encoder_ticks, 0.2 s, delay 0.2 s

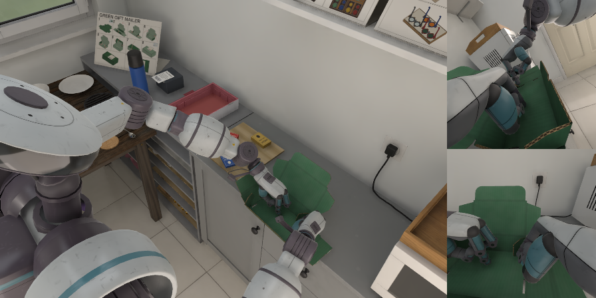R joints 20 12 -12 100 23 -50 31, 710 -97 836, 23 52 -82, 97 -18 16, 0, tips 30 54 100, 26 59 154, 8 54 93. L joints 80 34 -103 77 -36 27 97, 701 8 818, 6 -31 -95, -19 93 -32, 0, tips 29 -54 100, 25 -62 154, 8 -54 93. Torso joints 547. Base. Camera 6 -515 1958, 46 56 -69, 76 -64 -1
2276,2188,1915,3189,2308,1475,2405,0,30,54,100,26,59,154,8,54,93,2962,2439,879,2926,1643,2357,3146,0,29,-54,100,25,-62,154,8,-54,93,547,0,0,2048

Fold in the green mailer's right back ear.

2235,2165,1900,3173,2196,1665,2456,0,30,55,100,26,58,154,8,54,93,2957,2428,874,2912,1639,2353,3145,0,29,-55,99,23,-75,157,9,-54,93,546,0,0,2048
